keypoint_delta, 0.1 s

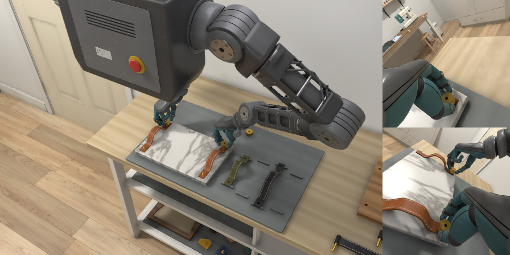R 60 1039 1013, -1 100 0, -74 0 67, 19, tips 15 29 124, 24 63 126, 6 64 125, -10 43 56. L -157 1039 1153, 1 100 1, 90 -1 44, 19, tips 16 -29 124, 24 -63 125, 6 -64 125, -10 -43 56. Base. Camera 1094, -4 69 73, 100 6 0

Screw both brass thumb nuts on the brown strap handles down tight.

R498500500482500505516500496t501505499i499496499m500496499r500500500 L501500498488500485510500515t498491497i499502499m500505499r500500500 B500500500
